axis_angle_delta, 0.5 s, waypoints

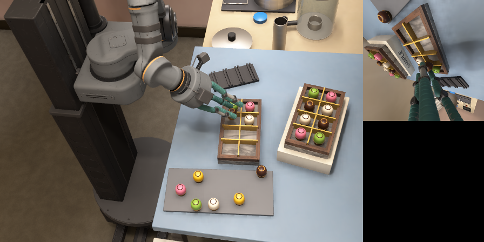R 443 -107 940, 61 24 -75, -70 -28 -66, 28. Base. Camera 571 -888 1947, -21 57 -80, 97 19 -12

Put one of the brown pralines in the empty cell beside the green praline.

position: 0.0 0.0 -1.4; rotation: -0.41 -0.05 -0.91 0.6; gripper: 2.7
base: 0.0 -0.1 0.0
